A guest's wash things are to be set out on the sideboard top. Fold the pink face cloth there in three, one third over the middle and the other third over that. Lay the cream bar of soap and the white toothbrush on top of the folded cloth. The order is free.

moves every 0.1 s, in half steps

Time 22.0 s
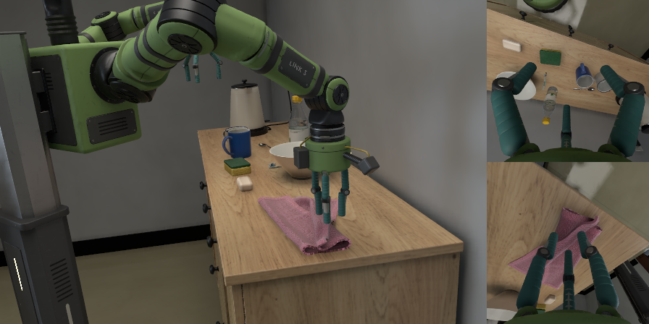C516 R537587445500600500469500405037e486495414 L463531588500600500419500558102e395486594

R535498636500480500500
R537500637500480500500
R535500638500482500500
R535500638500480500500
R535504636500482500500
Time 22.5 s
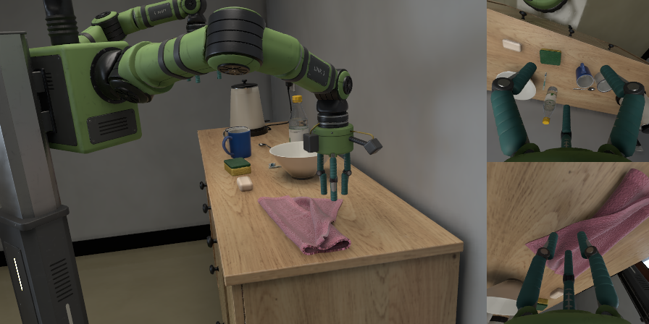C516 R544586472499600499482499402037e500506424 L463531588500600500419500558102e395486594

R532518624500482500500
R529534608500486500500
R520548579
R512552551
R506540526502498498500
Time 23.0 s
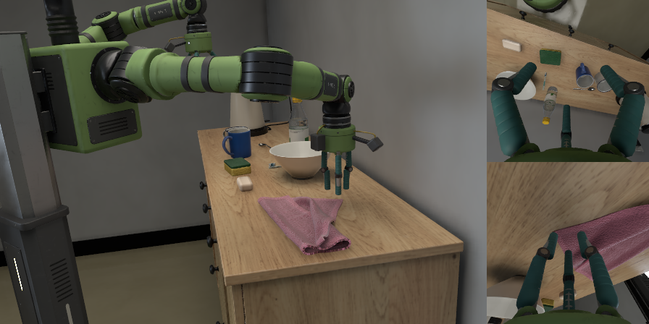C516 R550593492499600499491499400037e511520437 L463532588500600500419500558102e395486594

hold
hold
R500502500
hold
hold
R504512506500498500500
